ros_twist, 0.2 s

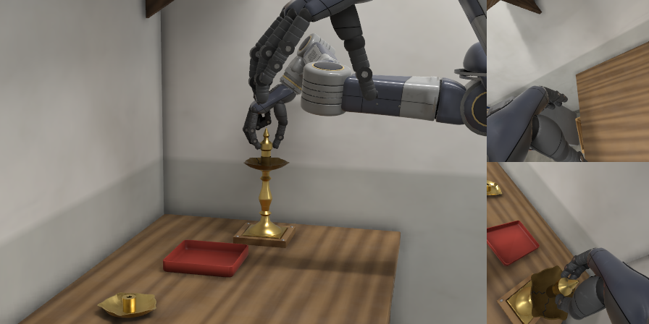R 457 -559 230, 0 0 -100, 100 2 0, 26, tips 16 27 124, 24 68 125, 6 67 125, -10 43 56, -22 42 51. L 501 327 446, 0 0 -100, -100 0 0, 96, tips 15 12 123, 21 -106 124, 4 -106 125, -13 -107 122, -28 -104 102. Base. Camera 637 1105 528, -7 -98 -20, -100 7 1

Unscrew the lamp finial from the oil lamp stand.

right_twist: {linear: {x: 0.003, y: 0.001, z: -0.001}, angular: {x: 0.01, y: 0.00, z: -1.94}}
right_gripper: {position: 0.030}
right_thumb: {thumb_x: -0.001, thumb_y: -0.008, thumb_z: 0.001}
right_index: {index_x: 0.001, index_y: 0.008, index_z: 0.001}
right_middle: {middle_x: 0.000, middle_y: 0.012, middle_z: 0.001}
right_ring: {ring_x: 0.000, ring_y: 0.000, ring_z: 0.000}
right_little: {little_x: 0.000, little_y: 0.000, little_z: 0.000}
left_twist: {linear: {x: 0.000, y: 0.000, z: 0.000}, angular: {x: 0.00, y: 0.00, z: 0.00}}
left_gripper: {position: 0.096}
left_thumb: {thumb_x: 0.000, thumb_y: 0.000, thumb_z: 0.000}
left_index: {index_x: 0.000, index_y: 0.000, index_z: 0.000}
left_middle: {middle_x: 0.000, middle_y: 0.000, middle_z: 0.000}
left_ring: {ring_x: 0.000, ring_y: 0.000, ring_z: 0.000}
left_little: {little_x: 0.000, little_y: 0.000, little_z: 0.000}
cmd_vel: {linear: {x: 0.000, y: 0.000}, angular: {z: 0.00}}
